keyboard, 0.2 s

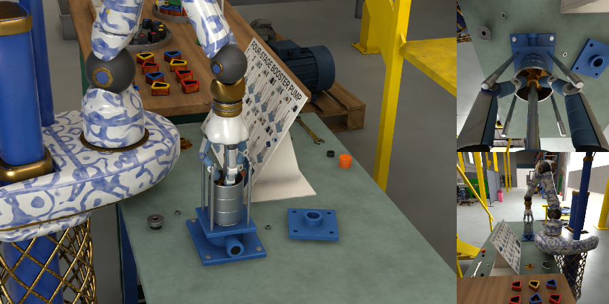R 8 793 1383, -1 100 0, 96 1 -27, 23, tips 0 -20 147, 17 10 147, -16 9 146. Base. Camera 958, 1 47 88, 100 -2 0

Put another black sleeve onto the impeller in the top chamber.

> z3 middle -2 0 0
